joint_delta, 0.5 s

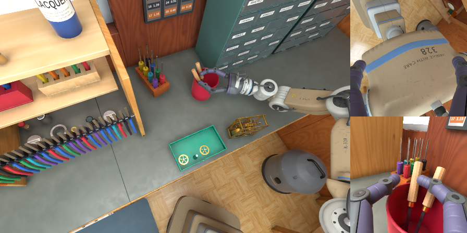R joints 41 98 -99 82 59 18 -171, 409 -633 130, 99 15 -4, 15 -99 6, 24, tips 0 -21 147, 0 20 147. L joints 156 17 -131 92 13 86 -39, 252 69 341, -39 -33 -86, -4 -93 37, 126, tips 0 75 146, 0 -74 147. Torso joints 584. Camera 413 -217 664, 7 -39 -92, -94 -34 8

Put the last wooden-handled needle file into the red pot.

R483588484555542523526499t500500500i500500500
